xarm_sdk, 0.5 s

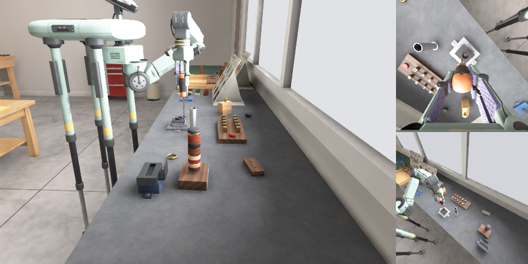R 536 -175 211, 0 0 -100, -82 58 0, 31. Base. Camera 877 -1285 417, -22 91 -36, 97 24 0
arm.set_servo_cartesian([535.6, -174.7, 210.6, -179.8, 0.3, -125.2])
arm.set_gripper_position(218)
base.move(0.0, 0.0, 0.0)

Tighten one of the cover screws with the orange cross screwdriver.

arm.set_servo_cartesian([536.9, -175.3, 207.6, -180.2, 0.0, -179.8])
arm.set_gripper_position(154)
base.move(0.0, -0.1, 0.0)
